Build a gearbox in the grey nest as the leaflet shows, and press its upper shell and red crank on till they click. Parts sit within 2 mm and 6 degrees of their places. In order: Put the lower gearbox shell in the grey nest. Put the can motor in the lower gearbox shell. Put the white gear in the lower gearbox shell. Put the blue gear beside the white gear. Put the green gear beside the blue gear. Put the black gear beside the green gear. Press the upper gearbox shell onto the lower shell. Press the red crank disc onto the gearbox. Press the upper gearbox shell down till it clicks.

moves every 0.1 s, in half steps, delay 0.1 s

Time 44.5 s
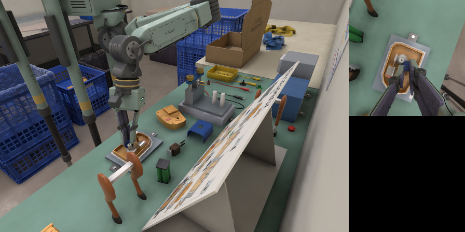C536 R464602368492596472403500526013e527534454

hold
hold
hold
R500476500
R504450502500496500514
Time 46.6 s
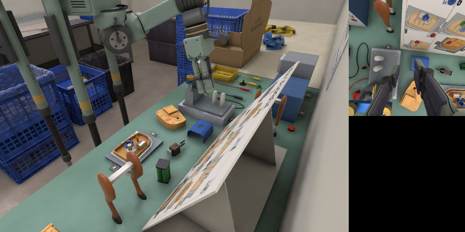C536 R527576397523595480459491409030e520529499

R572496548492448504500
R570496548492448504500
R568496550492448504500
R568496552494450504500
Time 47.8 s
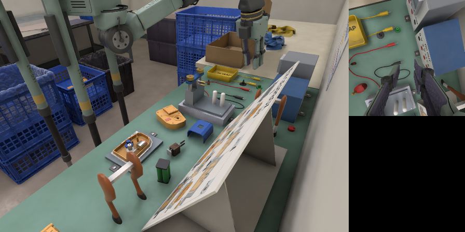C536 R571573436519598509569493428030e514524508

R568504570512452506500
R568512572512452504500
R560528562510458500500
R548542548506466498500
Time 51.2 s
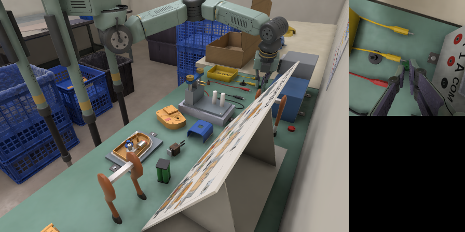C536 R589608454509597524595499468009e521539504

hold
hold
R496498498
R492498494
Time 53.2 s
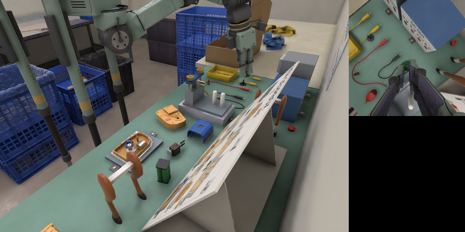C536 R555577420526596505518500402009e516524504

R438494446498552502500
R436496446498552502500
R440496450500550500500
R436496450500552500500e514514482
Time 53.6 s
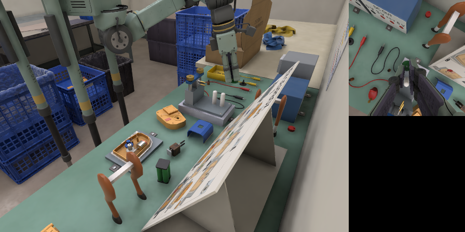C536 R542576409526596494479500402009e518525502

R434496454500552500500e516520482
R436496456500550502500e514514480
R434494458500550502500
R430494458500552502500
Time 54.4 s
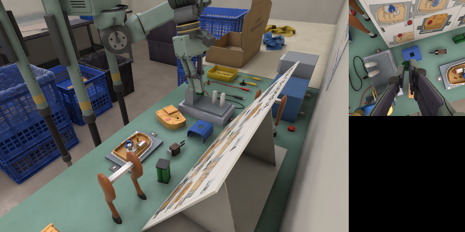C536 R511574390514597478415500447009e524530490

R422496466500552500500
R418496466500552500500
R418500466500550502500
R414506466500552502500
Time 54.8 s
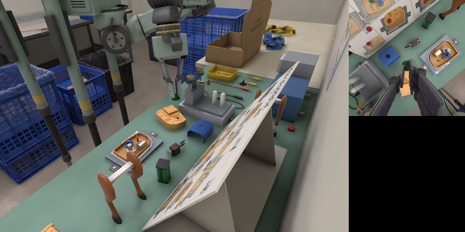C536 R493574382504597475401500484009e526531479

R414514466498552500500e512524434
R412524466498552500500
R418544468500550502500
R426560472500548502500
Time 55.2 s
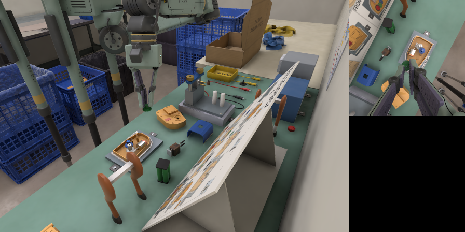C536 R474579375494597475403500523009e528536463

R446572480500542500500
R470572488500536500500
R488556496500524500500
R496536500498514500500
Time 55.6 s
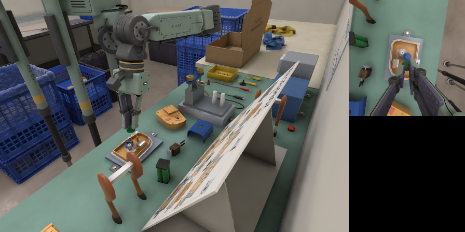C536 R466594371488597478412500548009e529545456

R498518500
R502506500500502502500
hold
R500500500500500500500
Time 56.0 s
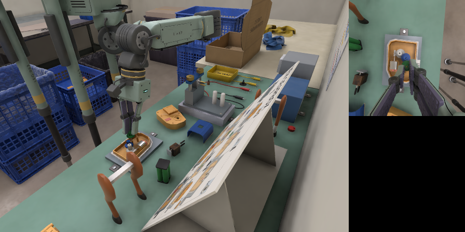C536 R466596372486597478414500551009e530547456

hold
R500510500
R500520500
R498524500
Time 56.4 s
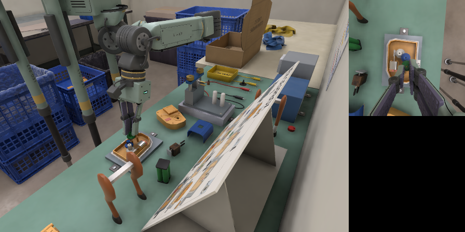C536 R466599372487597478414500551009e530548456

R498522500
R500512500
R500504500
hold
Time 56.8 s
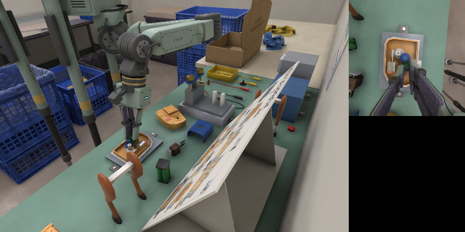C536 R466602371487597477414500551009e530549456

hold
R500500500500500500507
hold
hold
hold
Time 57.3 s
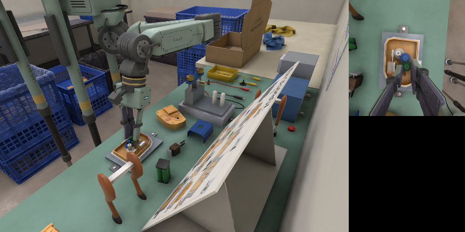C536 R466602371487597477414500551016e530549456

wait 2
R500478500
R502454500500498500520
R504428502500492500500
R510412504500484500500
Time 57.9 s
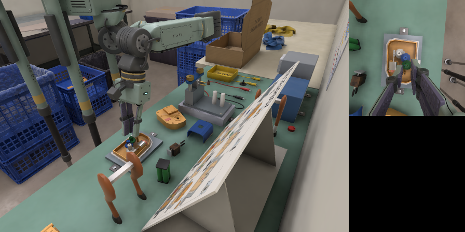C536 R466595372487597477414500550017e529544456

R522404512500478498500e494452520
R534408518500476498500
R552416528500474496500
R566430536500472492500
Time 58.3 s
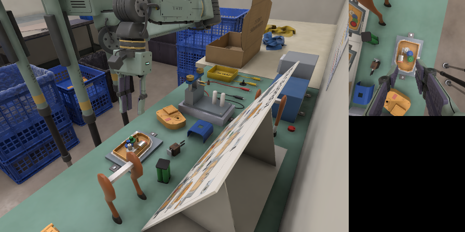C536 R472574375492597475406502535036e528534464

R580450542498470488500
R588466548500468488500
R592482552502468488500
R592492550502468488500
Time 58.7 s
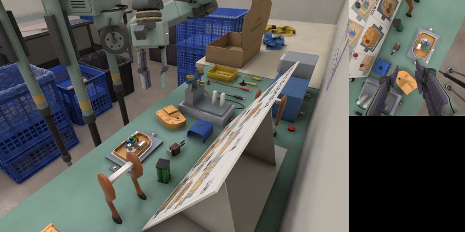C536 R490564385506596474401509513036e525529480

R596498554502466488500e488502568
R592502556502466490500
R592504558502466494500
R590504560502464496500
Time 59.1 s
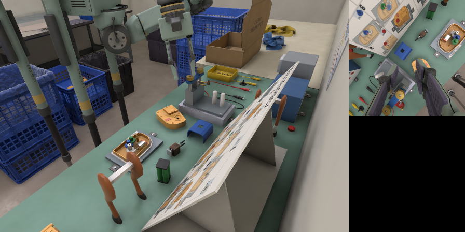C536 R510564397519596479402517488036e522530495

R584504562500466498500
R582502564498466498500
R580504570498466500500
R578504572498466500500
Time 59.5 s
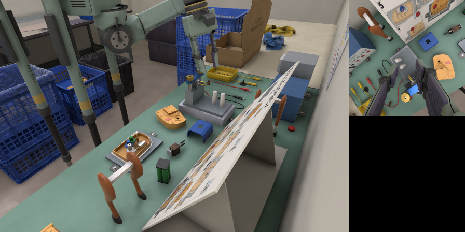C536 R529564411525596484409517462036e517533509

R574502574498466500500
R574502576496466500500e472518552
R570504580494466500500e472522548
R568504582494468500500e470522548
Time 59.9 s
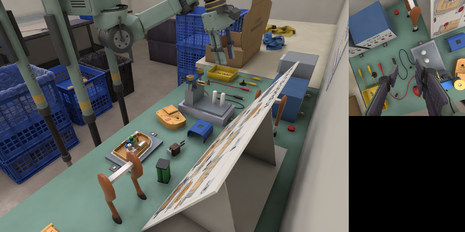C536 R545565428527595487421515440036e511537521

R566506582494470500500e472522542
R564510582492470500500e470524542
R562520580492470500500
R560532580492470500500
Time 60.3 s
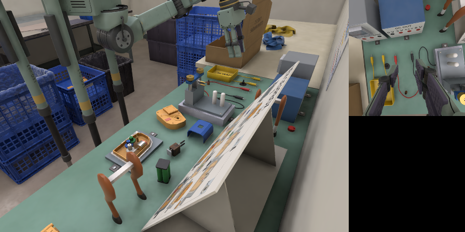C536 R560567446529595488438510422036e504542530

R554548570492472500500
R550564562492474500500
R540580552492476500500
R528588538494478500500
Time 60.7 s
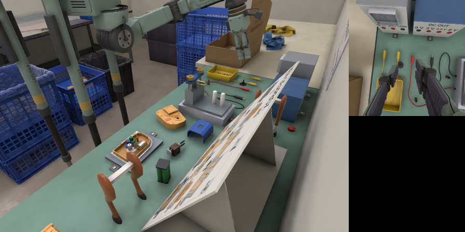C536 R571579462531594489455504411036e499552537

R518586522496480498500
R510578510496484498500
R502558504496490500500
R500534502498494500500
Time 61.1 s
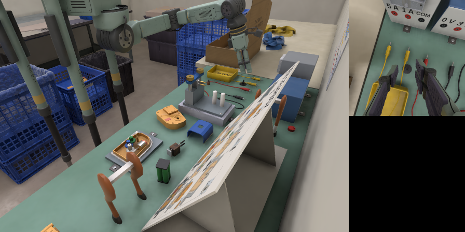C536 R575597466533594489468500405036e496561539

R500514500
R500506498500498500500
hold
hold
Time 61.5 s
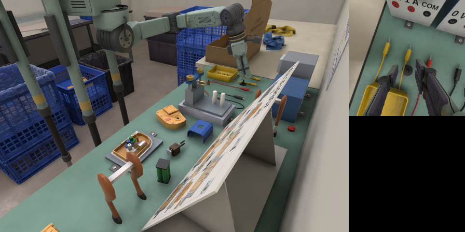C536 R575600466533594490470500405036e496562539

R500512500
R500524500e498520500
R500526500
R500522500
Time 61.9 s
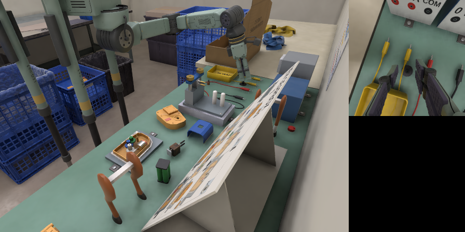C536 R575604466533594490470500405036e496565539

R500516500
hold
R500502500
R500500500500500500464
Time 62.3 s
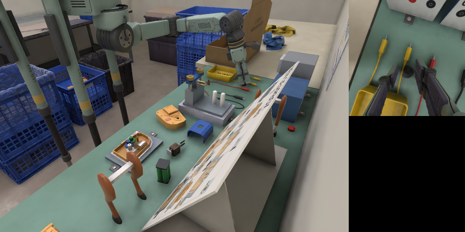C536 R575606466533594490470500405036e496566539

hold
hold
hold
hold
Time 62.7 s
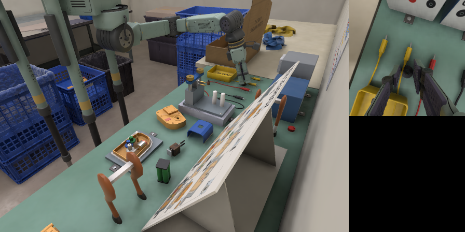C536 R575606466533594490470500405019e496566539

hold
hold
hold
hold
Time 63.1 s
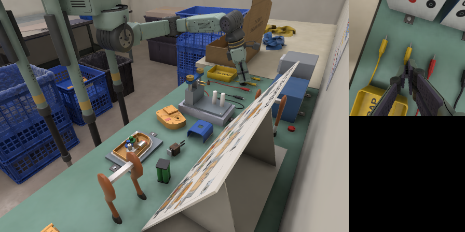C536 R575606466533594490470500405005e496566539

hold
hold
hold
R496500494
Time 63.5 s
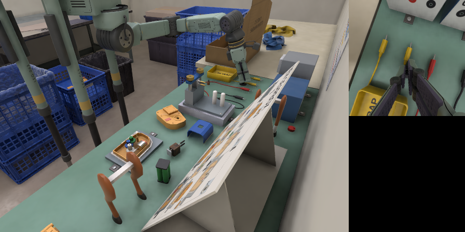C536 R575606466533594490470500405004e496566539

R492500490
R492500492
R494496494
R496476496500502500500
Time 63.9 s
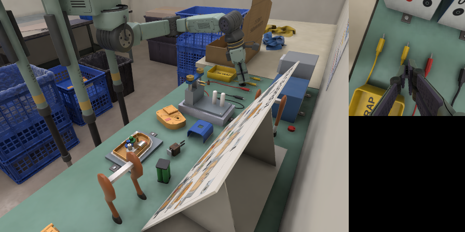C536 R574606465533594490470500405004e496566539

R496454496500506500500
R492432490500512500500
R486418480500518500500
R474414464500522502500
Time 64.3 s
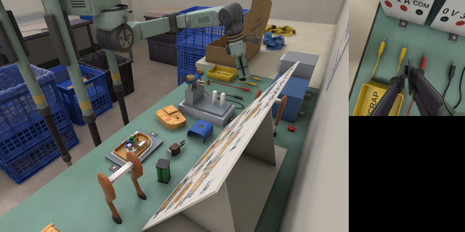C536 R572595463533594488464500407004e497559538

R462422448500524502500
R452436434500526500500
R444452426500528500500
R440464420500528500500
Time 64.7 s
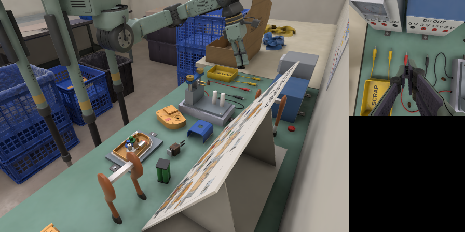C536 R563579450530594482447500415004e502550534

R440474420500530502500e530490470
R438482420498532502500e532494464
R438486420498530500500e532494462
R434486420500532500500
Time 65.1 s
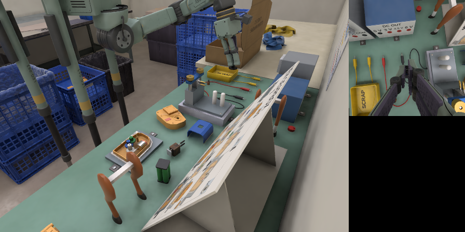C536 R550573433524594476429500430004e509548526

R430486420500534502500
R428486424498534502500
R426488428498534500500
R422488430500534500500
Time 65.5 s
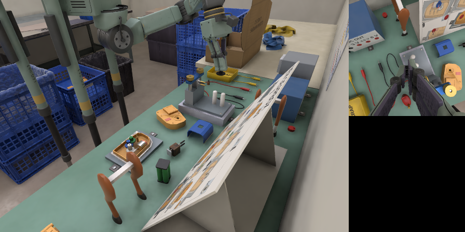C536 R534570415517594470413500450004e516545516

R422486434500534500500
R420486436500534502500
R418488440498532502500
R412488442498534500500e524488434
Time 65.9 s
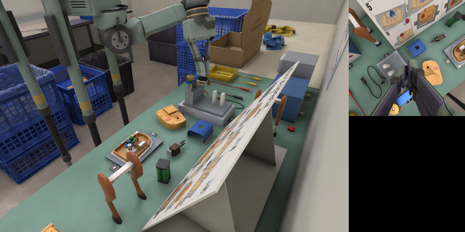C536 R516567400509594467404500474004e522541503

R410486444500534500500e524488428
R408488446500534502500
R408492448500532502500
R408502450500530500500
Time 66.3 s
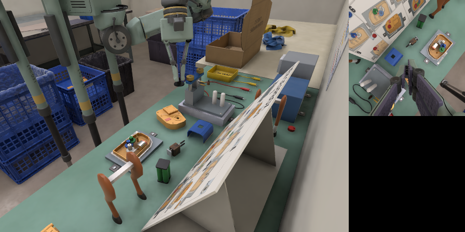C536 R496565388501594466400500499004e526537486

R408514450498530500500
R416532454498530502500
R424550460500528502500
R438570468500526500500
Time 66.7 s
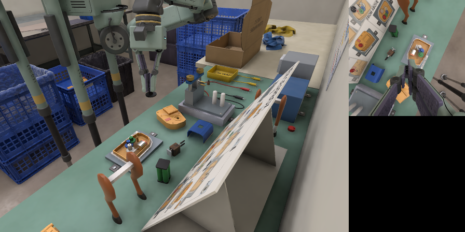C536 R477569378493594467402500521004e528536469

R454586474498524500500e510548458
R474586486498520502500
R488576494500516502500
R494558498500512500500
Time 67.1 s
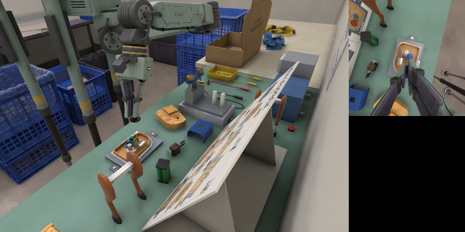C536 R468587373487594469407500538004e530546463

R498536500500506500500
R500518502500504500500
R502504500
hold
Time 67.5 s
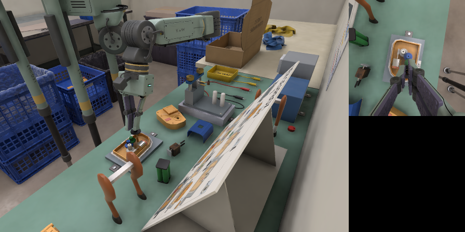C536 R468594373485594469410500543004e530549463

hold
R500510500
R500520500
R500522500
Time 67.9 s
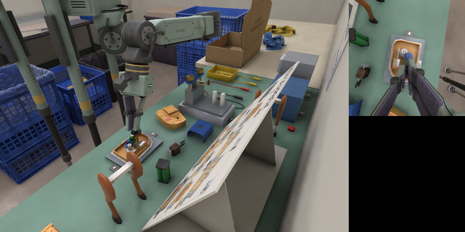C536 R468596373486594469409500542004e531550463

R500518500
R500512500500498500500
hold
hold
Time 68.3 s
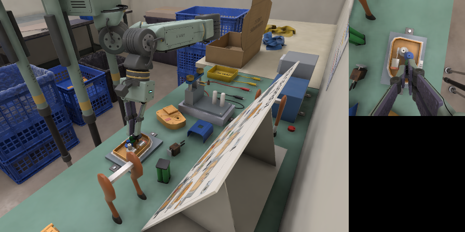C536 R468599372486594469409500542004e531551463

R500500500500500500510
R500500500500500500508
hold
hold
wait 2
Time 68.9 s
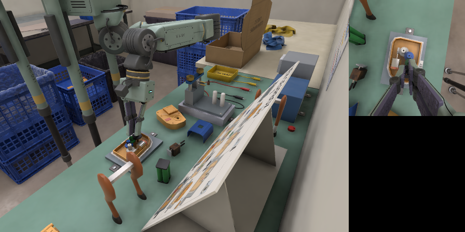C536 R468599372486594469409500542013e531551463

hold
hold
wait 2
R500476500500502500500
R500456502500506498500
